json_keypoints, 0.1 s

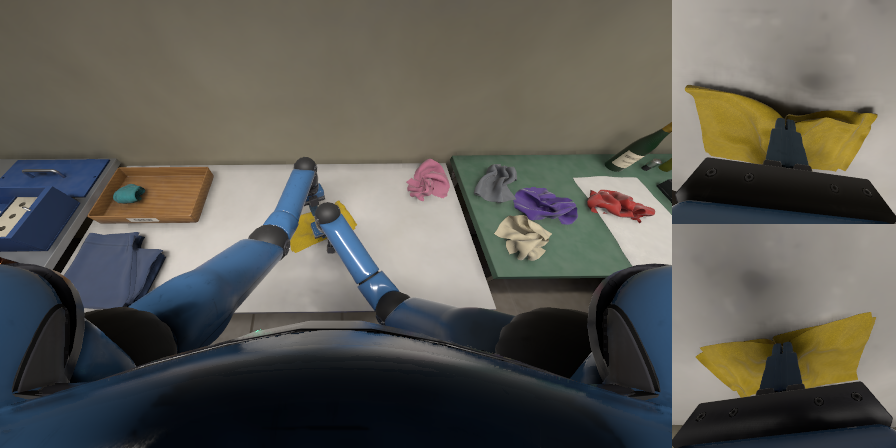R 502 46 46, 22 9 -97, -38 93 0, 2. L 608 90 42, -14 -6 -99, 38 -92 0, 2. Base. Head 0 60. Camera 97 0 826, 50 0 -87, 0 -100 0
{"right": {"points": [475.4, 34.7, 162.5, 506.0, 35.6, 45.9, 497.7, 55.9, 46.0]}, "left": {"points": [624.5, 97.5, 160.6, 612.0, 80.3, 42.0, 603.7, 100.5, 41.9]}, "base": [0.0, 0.0, 0.000], "head": [0.001, 1.048]}

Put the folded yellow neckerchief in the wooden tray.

{"right": {"points": [475.9, 34.4, 160.8, 513.2, 39.2, 46.4, 505.6, 57.7, 46.4]}, "left": {"points": [624.8, 97.5, 160.5, 611.7, 81.1, 41.9, 604.1, 99.6, 41.8]}, "base": [-0.2, 0.0, 0.000]}
